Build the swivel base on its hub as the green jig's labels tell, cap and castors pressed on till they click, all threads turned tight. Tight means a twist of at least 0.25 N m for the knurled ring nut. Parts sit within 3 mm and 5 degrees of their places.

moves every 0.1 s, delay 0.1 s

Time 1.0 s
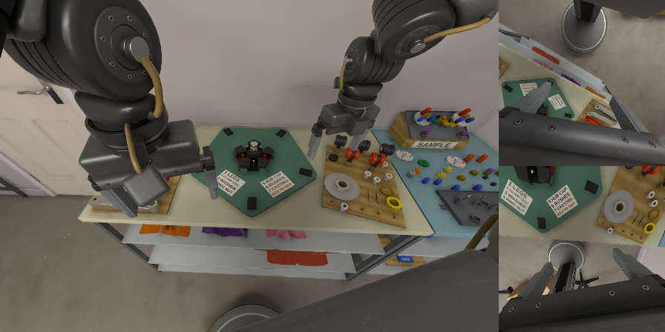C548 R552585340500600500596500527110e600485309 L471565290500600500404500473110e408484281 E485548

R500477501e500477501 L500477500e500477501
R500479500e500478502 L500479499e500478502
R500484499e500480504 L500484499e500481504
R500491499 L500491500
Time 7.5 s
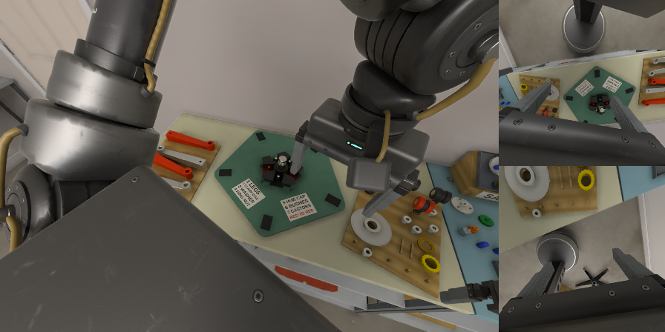C552 R615625252500600499591500459110e641517213 L531565290500600500422500562110e487485335 E539552

R499511499
hold
hold
hold
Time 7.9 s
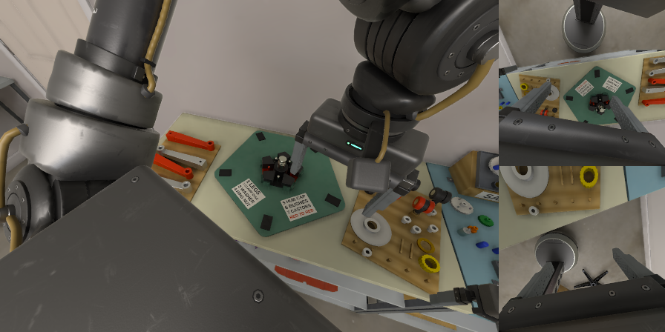C552 R614629252500600500592500460110e642519213 L531565290500600500422500562110e487485336 E539552

hold
hold
R500499501
hold
hold
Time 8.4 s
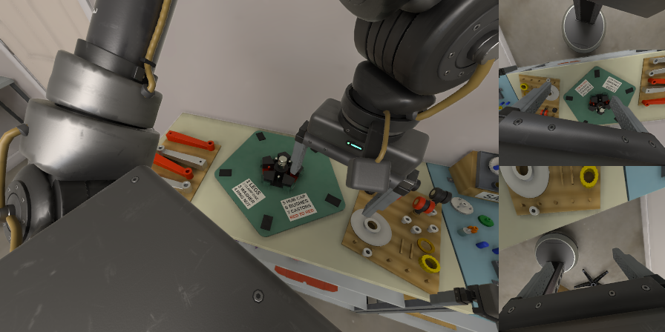C552 R614628252500600500592500460110e642519213 L531565290500600500422500562110e487485336 E539552

hold
L500500501
L503500504499498499500
L507500510497495497500
L511501518495491495500
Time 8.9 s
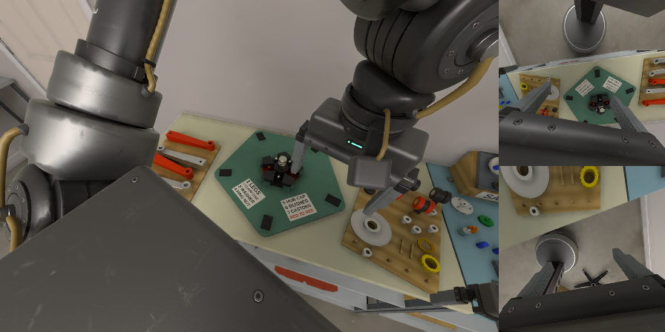C552 R614628252500600500592500460110e642519214 L532565292502600498420502560110e486486337 E539552

L515502529493487493500
L518505541492483492500
L518508553491479491500
L515514566491475490500
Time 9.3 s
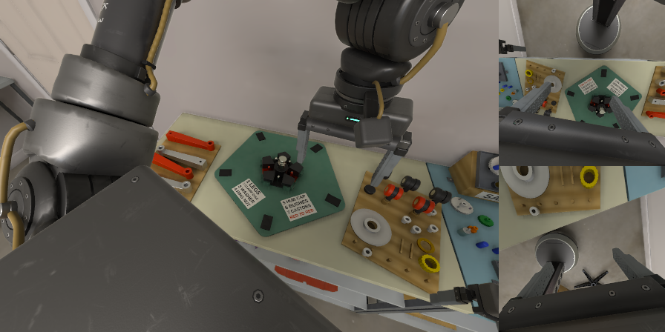C552 R615628252500600500592500460110e642519214 L538566305512599490411516542110e478494348 E539552

L509521579492470490500
L499531591493466491500
L485542601494463494500
L467554606495462497500
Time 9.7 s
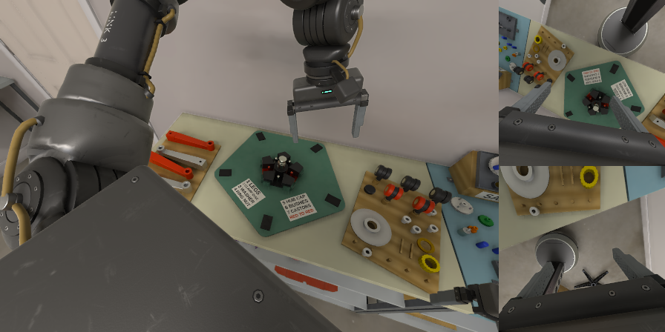C552 R614628252500600500592500460110e642519213 L539577338528595488404528500110e460512362 E539552

L448565606497460500500
L428575601498460504500
L408581591500460507500
L391582577501462511500
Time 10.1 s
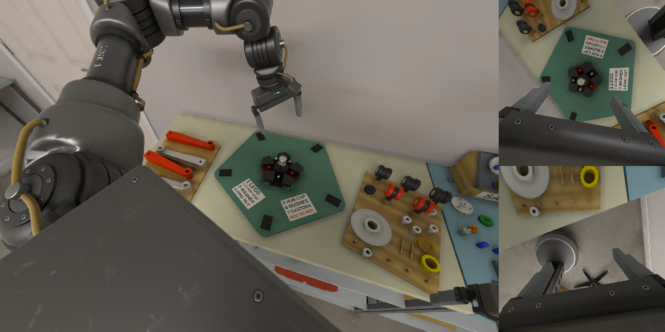C552 R614628252500600500592500460110e642519213 L515604375528596499416524452110e435532367 E539552

L380579560501465514500
L373574543501468516500
L372566527501471517500
L379555513501475517500
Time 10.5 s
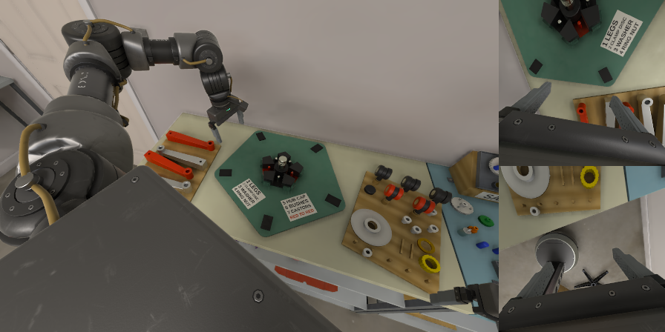C552 R615628252500600500592500460110e642519213 L469632393508599507440510421110e412546362 E539552

L391543502501479516500
L409532496501484514500
L430522493501488511500
L453513494500492508500
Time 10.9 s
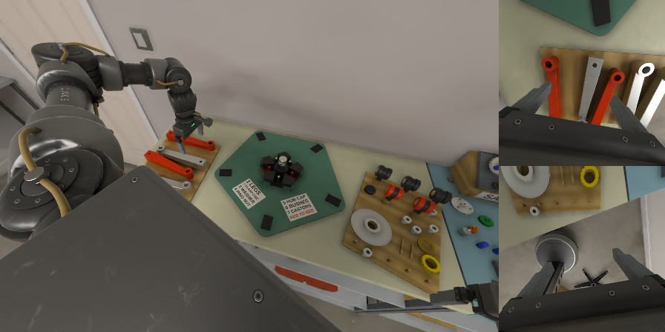C552 R615628252500600500592500460110e642519213 L433645393488599507458502409110e399552354 E539552

L475506496
L492502499500499502500
hold
hold
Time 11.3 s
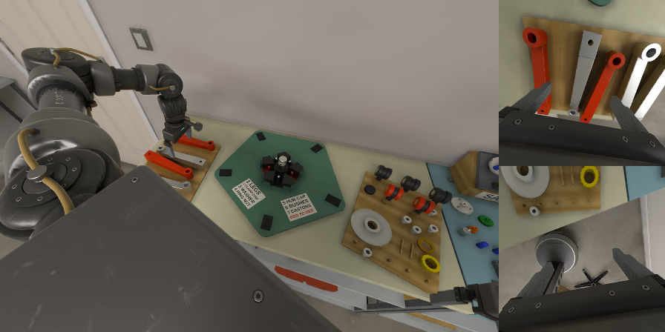C552 R615628252500600500592500460110e642519213 L427647392484599506462500408110e397552353 E539552

hold
L500514500500499500460
L500528500500499500460
L499535499500500500460
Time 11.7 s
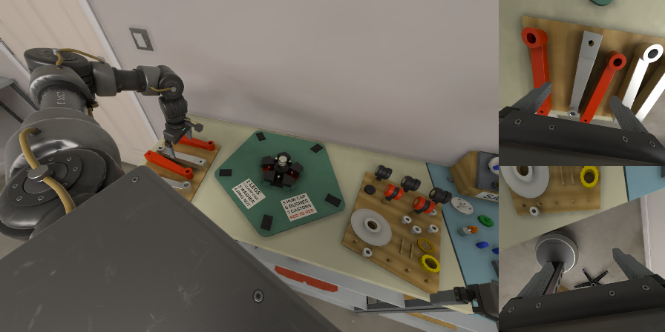C552 R615628252500600500592500460110e642519214 L427652392484598506463500407097e398554354 E539552

L500528500501500500460
L500517500501500500465
hold
hold
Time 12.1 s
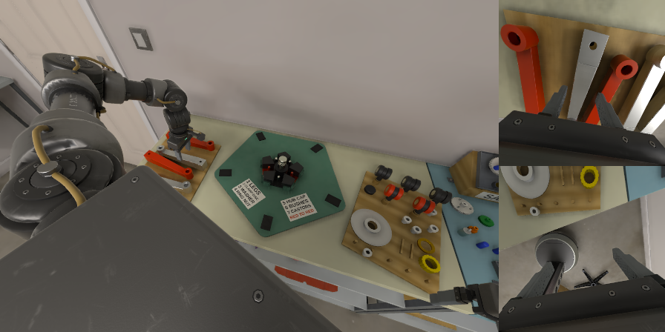C552 R615628252500600500592500460110e642519213 L427660392484598507462500407048e400556355 E539552

L500500499
hold
hold
L500514501
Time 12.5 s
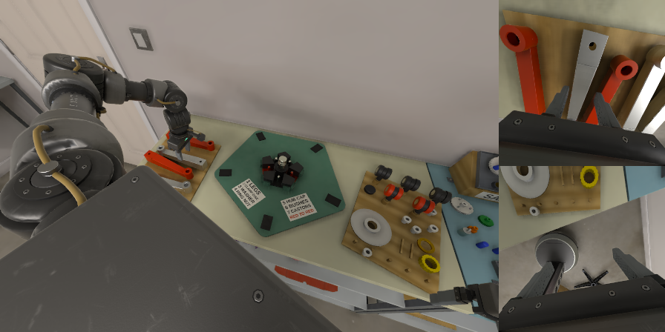C552 R615628252500600500592500460110e642519213 L427660392484598507462500407048e400556355 E539552

L499527502
L499533502
L499529502
L500518501
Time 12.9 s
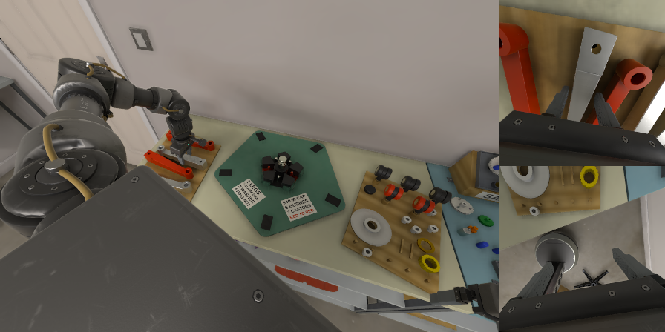C552 R615628252500600500592500460110e642519213 L426670393484598507462500407048e404561357 E539552

L500508500
L500501499
hold
L500500500500500500474
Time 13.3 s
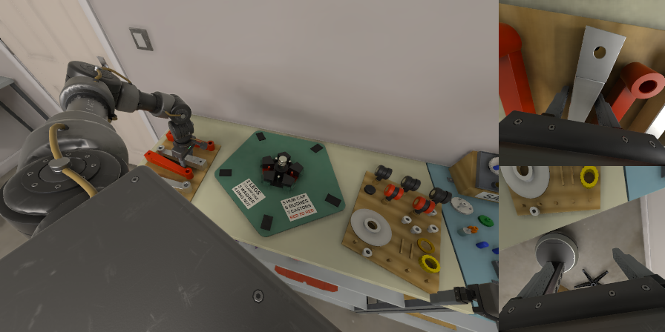C552 R615628252500600500592500460110e642519214 L426672393484598507462500407048e405562357 E539552

L500500500
hold
hold
hold
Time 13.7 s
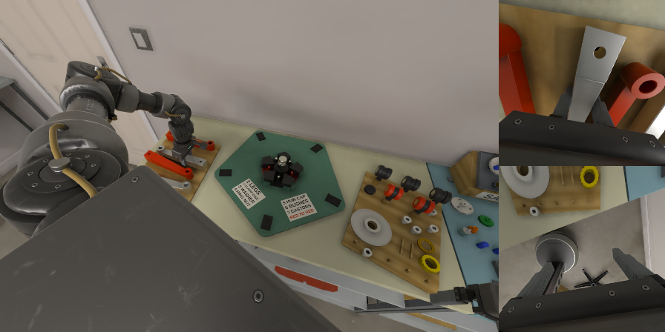C552 R615628252500600500592500460110e642519213 L426672393484598507462500407034e405562357 E539552

hold
L500484500500500500490
L502467500500498500500
L509447500500492500500
L519437499500484500500
L533441499500471500500e514480510
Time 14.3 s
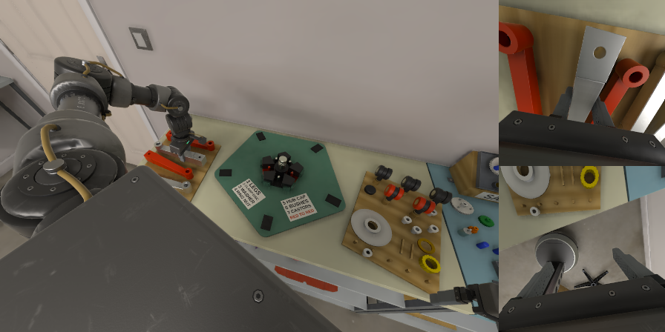C552 R615628252500600500592500460110e642519213 L428660392484599506468500405034e402556356 E539552

Re500501500 L545454499500460500500e533479519
L554473499499453501500e548477526
L556485499499450501500e553480524
L557492499500450501500e553487520
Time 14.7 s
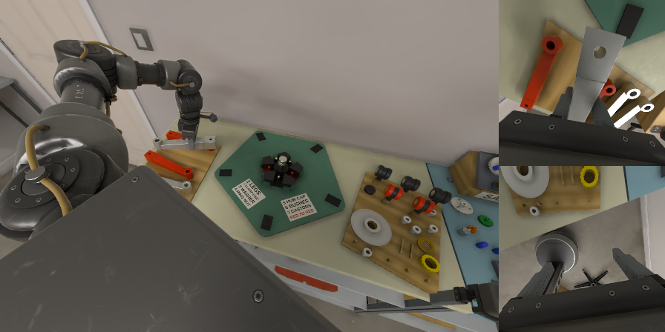C552 R615628252500600500592500460110e642519213 L444645392483599496519500402034e416548363 E539552

L556494498500450501500e548492516
L556494498500450500500e544500511
L556494499500450500500e540498509
L557495500500450500500e536500508
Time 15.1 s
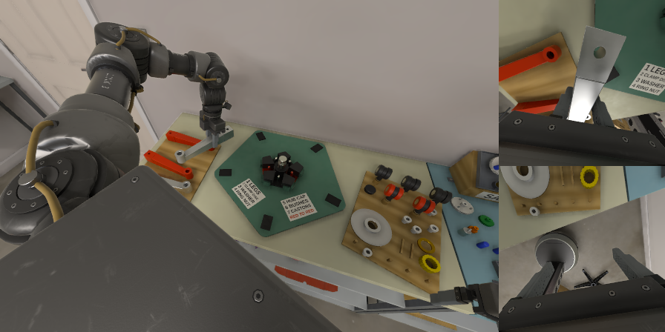C552 R615628252500600500592500460110e642519213 L465642392488598486575500434034e433547369 E539552

L557496500500450500500e534502505
L557495500500450500500e530505504
L556495500500450500500e529502502
L556494501500450500500e528502502
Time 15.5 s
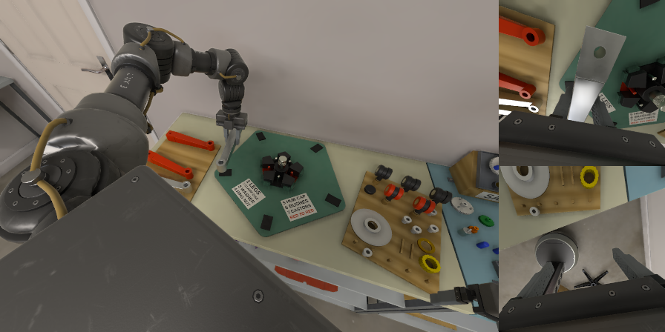C552 R614628252500600500592500460110e642519213 L487641392499598482600500494034e445548370 E539552

L556495501500451500500
L556495501500451500500
L556496501500450500500
L556495502499450500500
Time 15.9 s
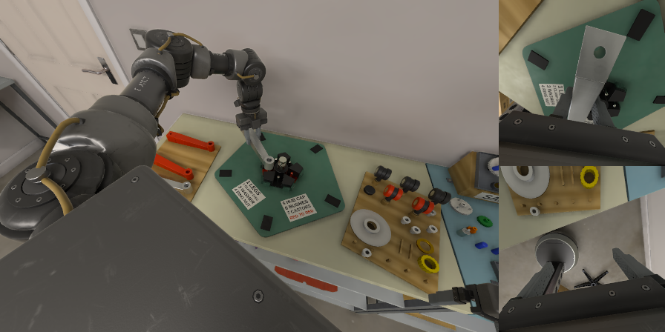C552 R615629252500600500592500460110e642520214 L508641393510598485583500556034e455552370 E539552

L556495502500450499500
L556494502500450499500
L556494502500450499500
L556495503500449499500
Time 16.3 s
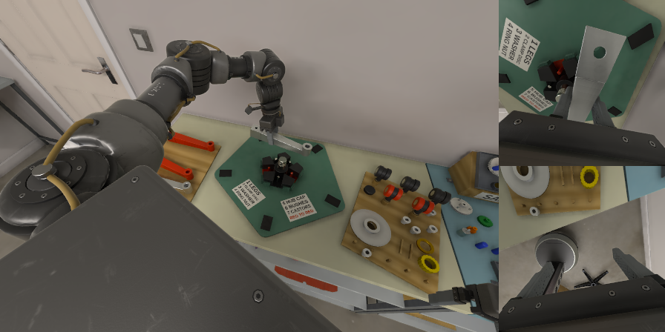C552 R615629252500600500592500460110e642520214 L529639394517598494532500595034e468556369 E539552

L554497503500450499500
L554506503500450500500
L551518502500453500500
L541536501501462500500
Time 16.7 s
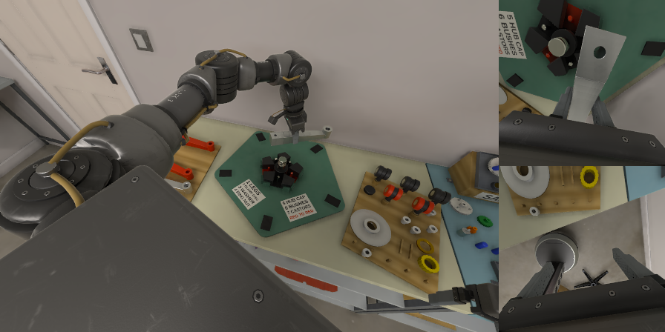C552 R615629252500600500592500460110e642520214 L550640395517598505467500594034e489561362 E539552

L527548501501474499500
L512545502501487499500
L503532502
L499516502
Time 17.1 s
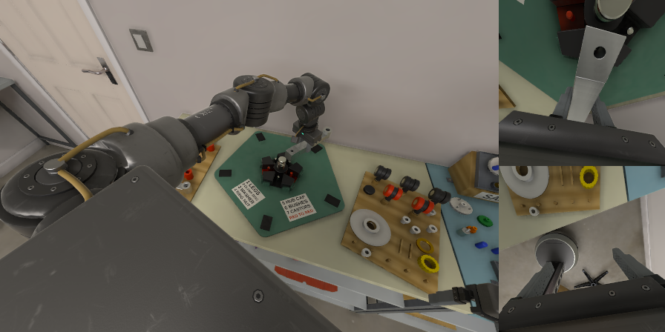C552 R614629252500600500592500460110e641520214 L559656396515598511439500580034e503571353 E539552

L499507500
hold
hold
hold
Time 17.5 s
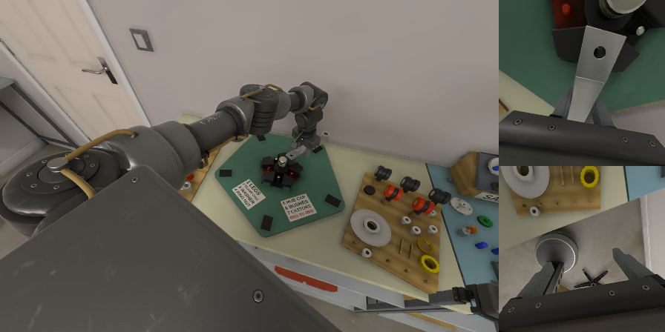C552 R615629252500600500592500460110e642520214 L559660396515598511440500580034e504572352 E539552

hold
hold
hold
L500505503500500500500
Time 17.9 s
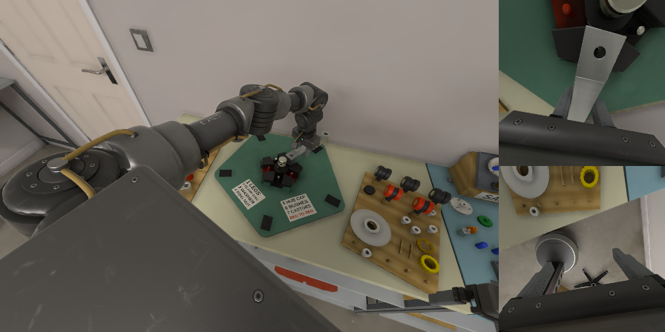C552 R615629252500600500592500460110e642520213 L559660396515598511440500580034e504572352 E539552

L501508506
L502511506
L503511504
L501515502501500500500
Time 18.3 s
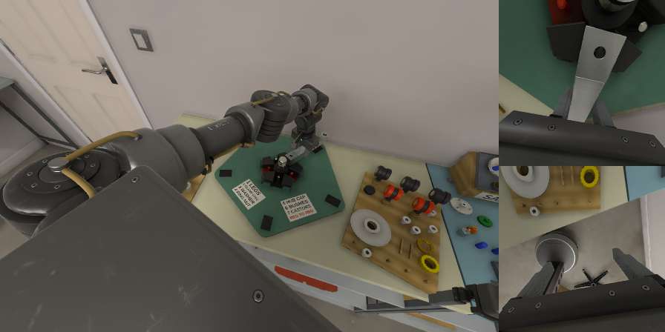C552 R614629252500600500592500460110e642520214 L560662397515598511440500580034e512575344 E539552

L500517501
L499516501
L500515501
L500510501
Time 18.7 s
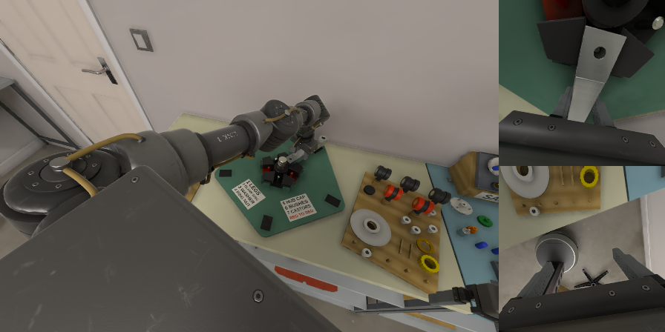C552 R615629252500600500592500460110e642520213 L560669397515598511439500580034e513579342 E539552

hold
hold
hold
hold
hold
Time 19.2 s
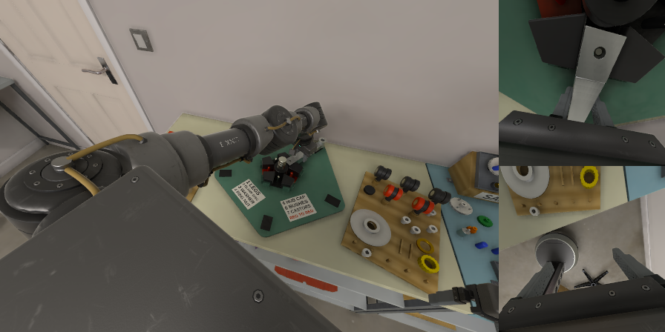C552 R614629252500600500592500460110e642520214 L560671398515598512440500580034e513580342 E539552

R500498499 L500500501500500500517
R501497498500500499500 L500498501
R501497498 L499486500e490481517
L498471500e478464532
L489455503500503500500e460451547
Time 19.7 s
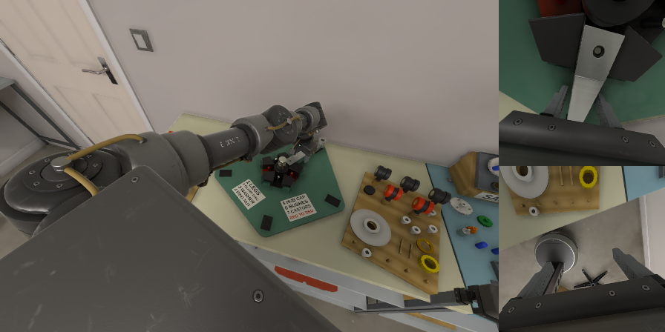C552 R615629252500600500592500460110e642519213 L559669398515598512439500579051e509575347 E539552

L475451504499506501500e449451546
L454461508499509502500
L438479510498512502500
L428494512498514502500
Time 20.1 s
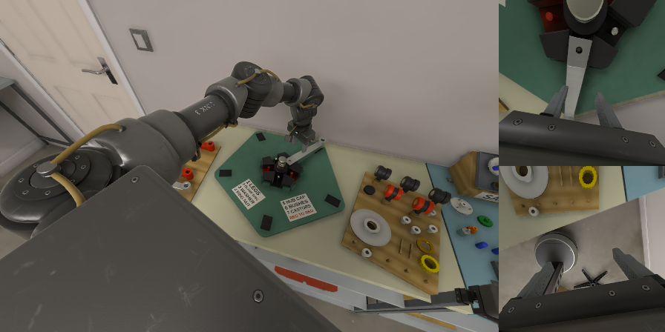C552 R615628252500600500592500460110e642519213 L549652400514598510446499584051e488559363 E539552

L426500513498514503500
L427502513498514503500e442490515
L428502513498514503500e446490510
L428501513498515503500e449489506
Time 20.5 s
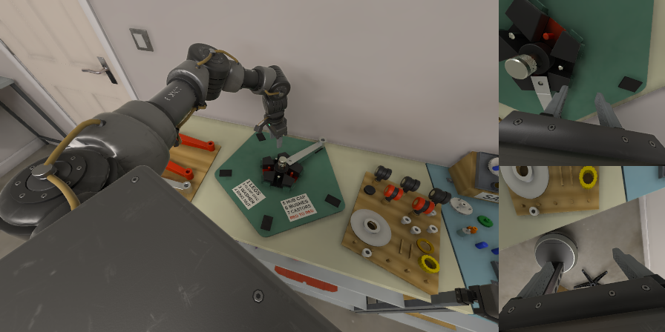C552 R615628251500600500592500460110e642519213 L522652405513599506462499593051e465555369 E539552

L428501513499514503500e451492504
L427501514499514503500e454493502
L427502514499514503500e457495500
L428501514499514503500e459498497
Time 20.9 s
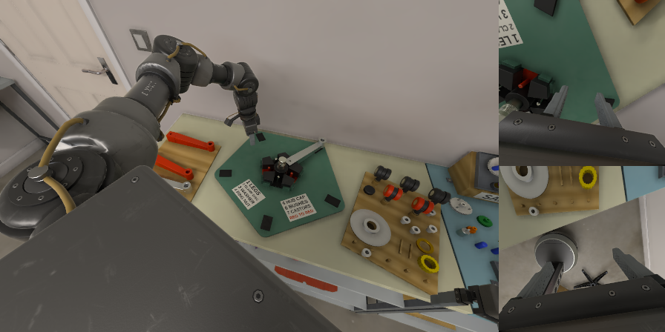C552 R615629252500600500592500460110e642519213 L494653410510599502480500598051e447553370 E539552

L427502514500514503500e460500496
L428501514500514503500e464501495
L428501513500514503500e466504493
L427501514500514503500e470507494
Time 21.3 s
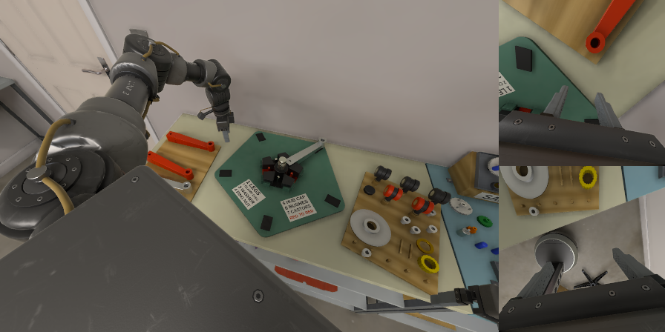C552 R615629252500600500592500460110e642520213 L467654415507600500499500600051e432553368 E539552

L427502514500514503500e475507493
L427502515501515503500e480507496
L428502514501515503500e485510496
L433506513501514503500
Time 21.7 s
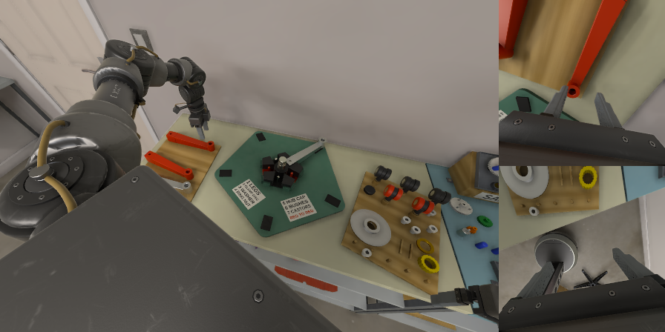C552 R615628252501600500592500460110e642519213 L440654420503600500518500598051e424556366 E539552

L439511512501512503500
L460516508501508502500
L481518504
L496513501500501501500
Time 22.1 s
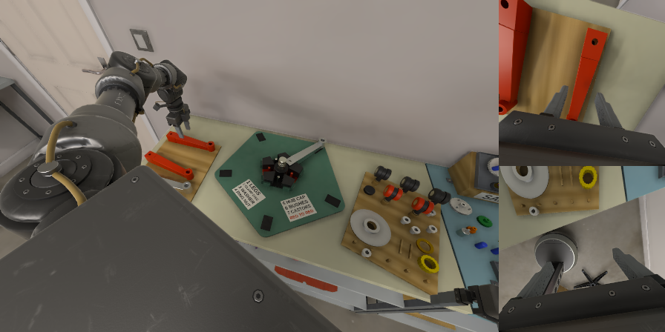C552 R615629252501600500592500460110e642520213 L420659424501600500531500595051e426563366 E539552

L500507500
hold
L500500500
hold
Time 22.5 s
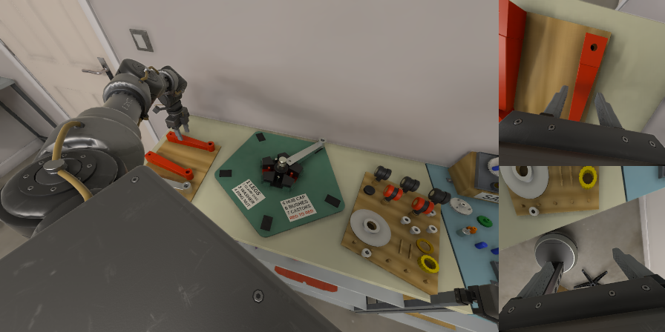C552 R615629252501600500592500460110e642520213 L419661424500600500531500595051e427565366 E539552

hold
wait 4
R500500499
hold
hold
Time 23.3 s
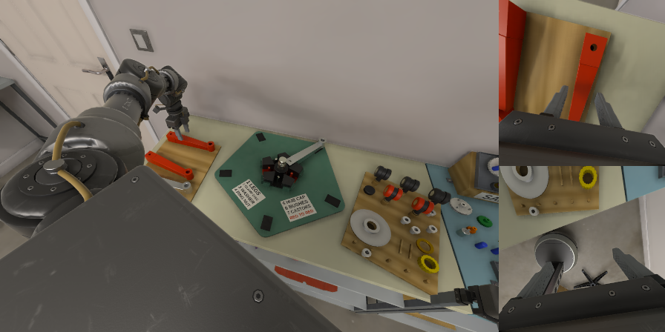C552 R615629251501600500592500460110e642520213 L419661424500600500531500595051e427565366 E539552

L499514500
L499529501
L499536501
L500530502
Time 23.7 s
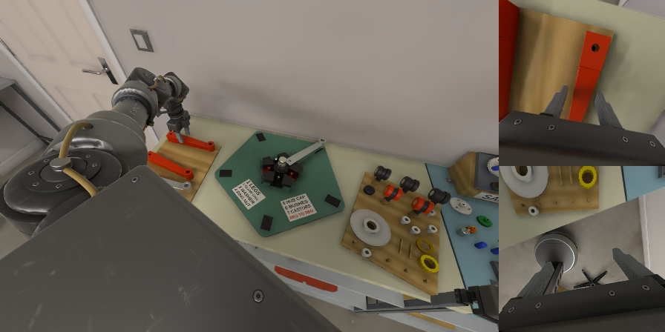C552 R615629251501600500592500460110e642520213 L419669424500600500531500595051e433574365 E539552

L500518501
L500508500
hold
hold
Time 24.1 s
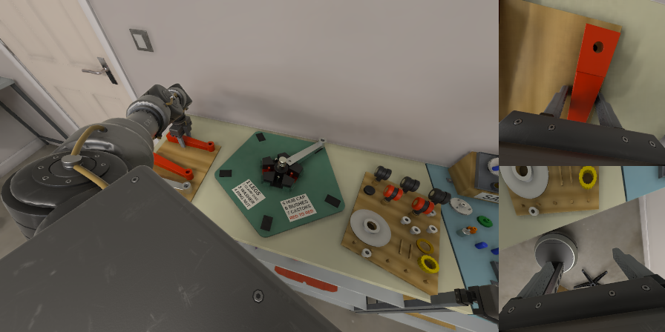C552 R615629251501600500592500460110e642520213 L419674425500600500531500595051e436580364 E539552

L500500500
L500500500500500500471
L500500500
hold
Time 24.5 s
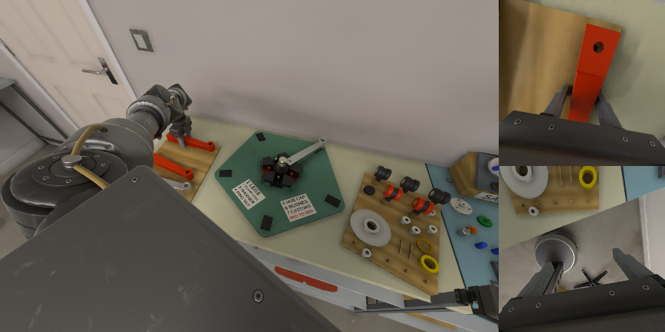C552 R615629251501600500592500460110e642520213 L419674424500600500531500595050e436580364 E539552

hold
hold
hold
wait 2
L505490495
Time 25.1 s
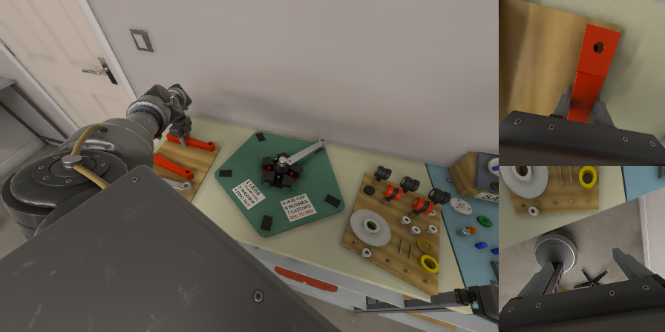C552 R615629251501600500592500460110e642520213 L419674425500600500531500595034e436580364 E539552

L513480488
L527475478500502499500
L538475470499503499500
L548478463500504499500
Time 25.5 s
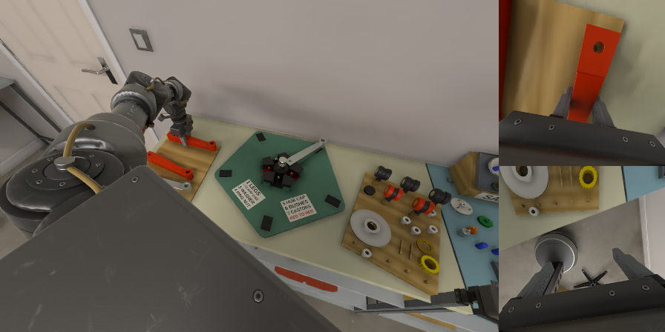C552 R615629251501600500592500460110e642520213 L425669419499600500532500595034e422566364 E539552

R501500499 L554480459500504499500
L558484457499504499500
L560485456499504499500
L561485457499504499500
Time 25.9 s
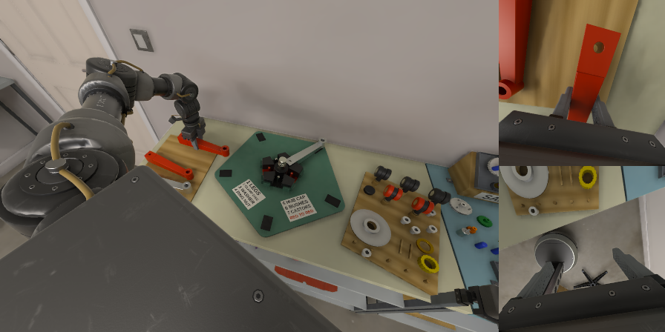C552 R615629251501600500592500460110e642520213 L445662405500600501537499593034e415561362 E539552

L561485458499504499500
L563484461499504499500
L564485462499504500500
L565485465499504500500
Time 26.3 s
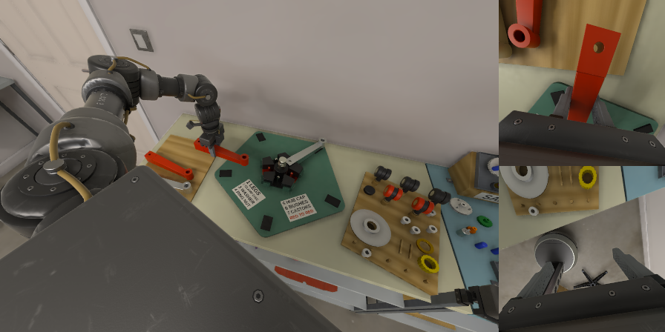C552 R615629251501600500592499460110e642520213 L468656390500600501542499591034e422560365 E539552

L566485466499504500500
L567485468499504499500e552494512
L568485470499504499500e560484511
L569484472500504499500e565482508
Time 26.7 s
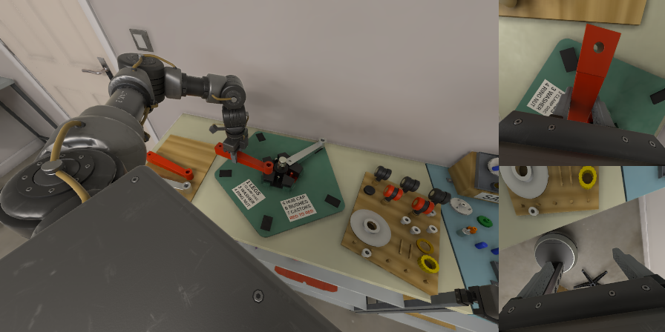C552 R615629251501600500592499460110e642519213 L493651377501600500546500589034e441558369 E539552

L569484474500504500500e568480503
L569484476500504500500e569483498
L570485479500504499500e569484494
L570485481500504499500e568482488
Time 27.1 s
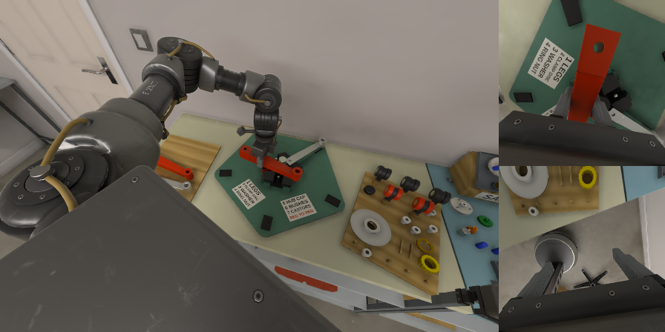C552 R615629251501600500592500460110e642519213 L519646368500600500551500586034e467552369 E539552

Re500500499 L571484482500504499500e568485482
Re500499499 L570490483500504499500e568492477
L570500483500504499500
L559519486500503499500
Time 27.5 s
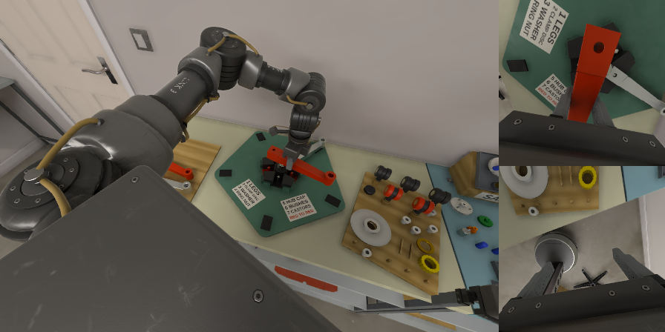C552 R615628251501600500592500460110e642519213 L545641362501600500555500584034e492549362 E539552

L541539491
L521547496500501500500
L507541499
L500524500
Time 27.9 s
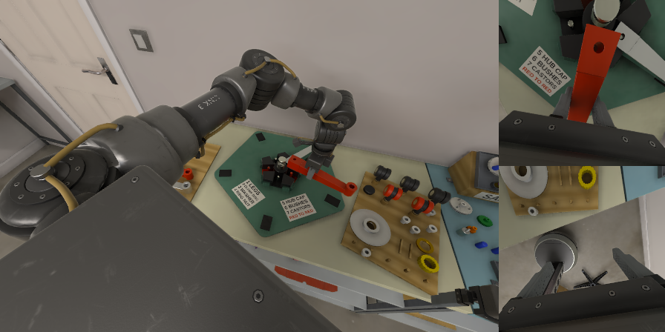C552 R615629251500600500592500460110e641519213 L560655359500600499557500582034e505560353 E539552

L498511500
L499503500
hold
hold
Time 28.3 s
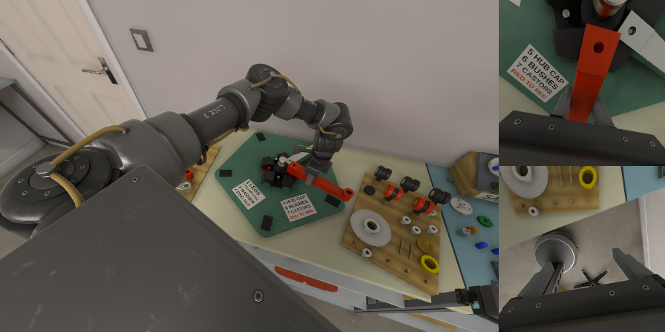C552 R615628251501600500592500460110e642519213 L560660359501600500557500582034e506562353 E539552

hold
hold
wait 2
L499498499
hold
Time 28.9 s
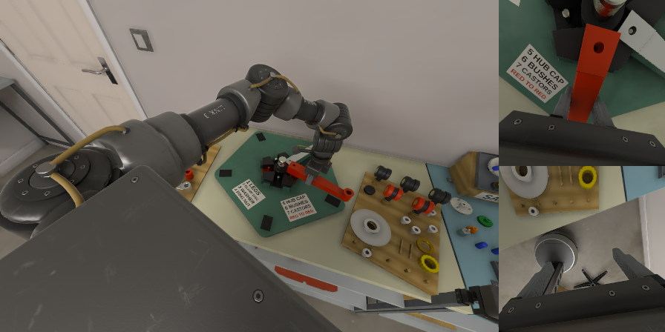C552 R615629251500600500592500460110e642519213 L560660359501600500557500582034e506562353 E539552

L499498500
hold
hold
L500504499
L500509499
